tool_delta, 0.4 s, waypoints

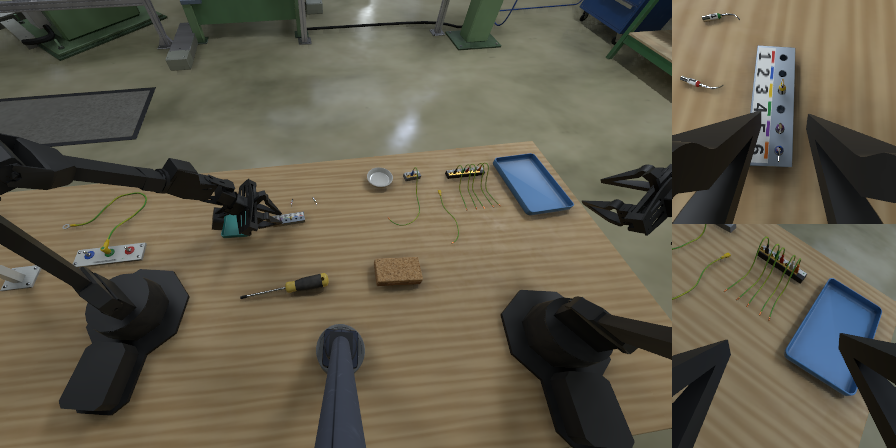R 557 456 371, -34 67 66, 71 -27 65, 66. L -160 622 420, 63 77 12, 18 0 -98, 28. Camera 1455, 0 84 54, 100 0 0

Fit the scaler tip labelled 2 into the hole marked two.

R500500500500500500500 L490500497
